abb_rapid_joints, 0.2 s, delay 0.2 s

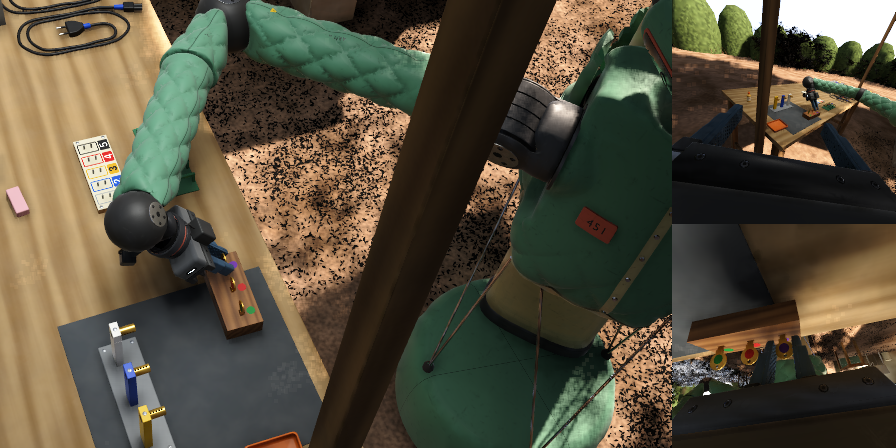R joints -20 86 25 110 126 -112 -111, 488 -570 53, -47 45 -76, -67 -74 -2, 22. L joints 56 39 -27 115 -67 55 -28, 705 84 309, 10 -99 -7, -99 -9 -6, 110. Torso joints 451. Camera 1208 -213 1288, -58 -15 -80, -43 89 14
T_ROB_R: MoveAbsJ [-20.4,86.4,24.9,109.9,126.2,-111.6,-110.8], vmax, fine, tool0;
T_ROB_R: g_MoveTo 22.4;
T_ROB_L: MoveAbsJ [55.6,39.2,-27.2,115.0,-66.9,54.9,-28.4], vmax, fine, tool0;
T_ROB_L: g_MoveTo 110.0;
Set_torso [450.6];

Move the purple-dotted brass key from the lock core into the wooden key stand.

T_ROB_R: MoveAbsJ [-20.2,86.6,25.0,110.0,126.4,-111.7,-110.6], vmax, fine, tool0;
T_ROB_R: g_MoveTo 33.3;
